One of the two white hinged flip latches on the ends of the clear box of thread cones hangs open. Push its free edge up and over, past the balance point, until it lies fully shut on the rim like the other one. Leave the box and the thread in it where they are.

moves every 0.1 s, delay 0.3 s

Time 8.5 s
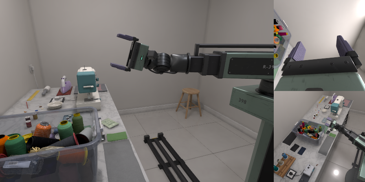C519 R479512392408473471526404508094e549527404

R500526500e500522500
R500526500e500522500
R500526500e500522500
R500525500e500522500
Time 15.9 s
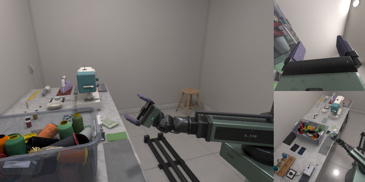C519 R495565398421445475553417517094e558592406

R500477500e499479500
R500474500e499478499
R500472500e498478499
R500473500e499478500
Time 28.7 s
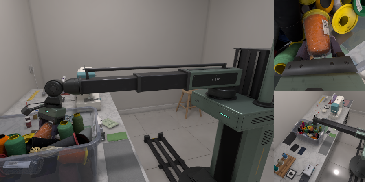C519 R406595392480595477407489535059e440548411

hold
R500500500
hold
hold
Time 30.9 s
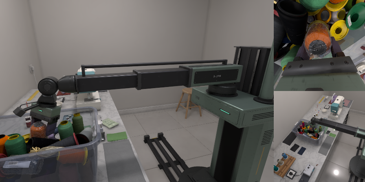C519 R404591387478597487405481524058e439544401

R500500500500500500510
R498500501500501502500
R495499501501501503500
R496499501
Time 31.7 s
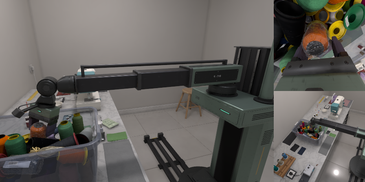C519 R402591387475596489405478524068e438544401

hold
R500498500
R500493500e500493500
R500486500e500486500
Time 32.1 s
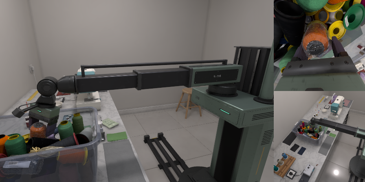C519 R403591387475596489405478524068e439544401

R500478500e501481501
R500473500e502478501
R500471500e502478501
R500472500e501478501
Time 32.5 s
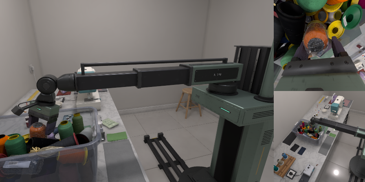C519 R402586387475596489405478524068e439538401

R500473500e500479500
R500473500e500478500
R500473500e500478500
R500473500e500478500
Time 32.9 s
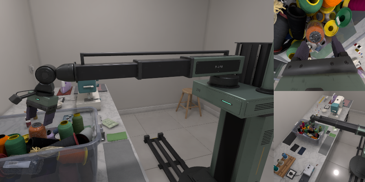C519 R402576387474596488406477524068e439528401

R500477500e499478500
R500484500e498483499
R500493500e499492500
hold
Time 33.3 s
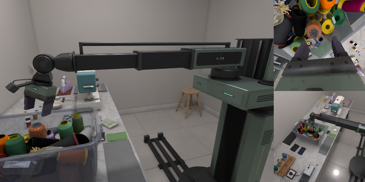C519 R402566387474596488406477524068e439518401

hold
hold
hold
hold
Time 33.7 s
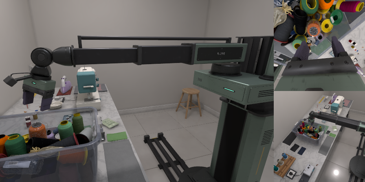C519 R403563387475596489405478524068e439516401

hold
hold
hold
hold
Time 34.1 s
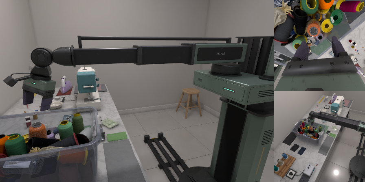C519 R403563387475596489405478524068e439516401

hold
hold
hold
hold
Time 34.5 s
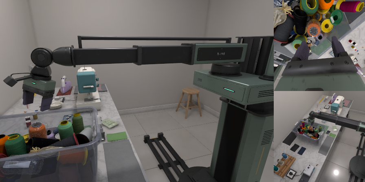C519 R403563387475596489405478524068e439516401

done
